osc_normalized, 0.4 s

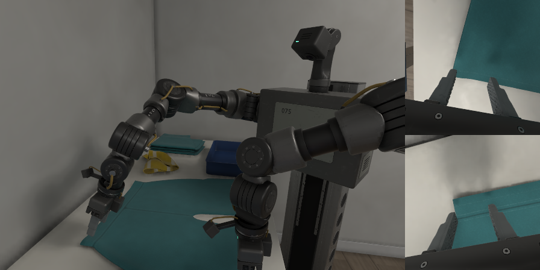R 702 -317 52, 23 -29 -93, -79 -62 0, 52. L 535 88 52, 0 0 -100, -79 -61 0, 52. Base. Camera 914 322 503, -68 -69 -27, -72 70 3

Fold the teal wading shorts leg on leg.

[0.041, -0.050, -0.143, -0.006, -0.003, -0.007, 0.06, -0.006, -0.001, -0.153, -0.003, 0.006, 0.007, 0.06, 0.000, 0.000, 0.000]
